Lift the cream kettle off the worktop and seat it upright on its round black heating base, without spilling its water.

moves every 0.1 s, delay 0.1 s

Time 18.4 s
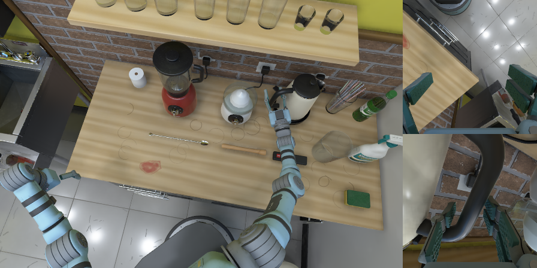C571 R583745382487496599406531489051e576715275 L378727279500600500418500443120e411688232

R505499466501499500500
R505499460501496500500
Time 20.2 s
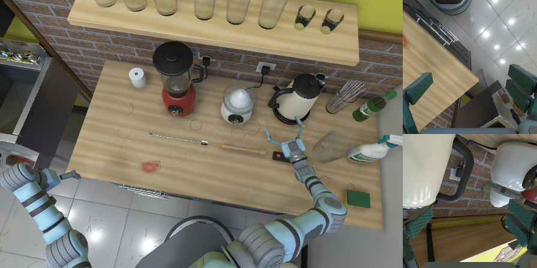C571 R587745348467496594410530470120e600702254 L378727279500600500418500443120e411688232

hold
hold
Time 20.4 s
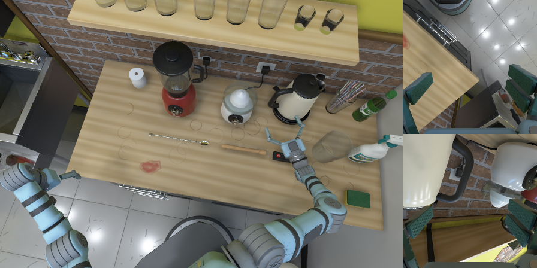C571 R587745348467496594410530470120e600702254 L378727279500600500418500443120e411688232

done
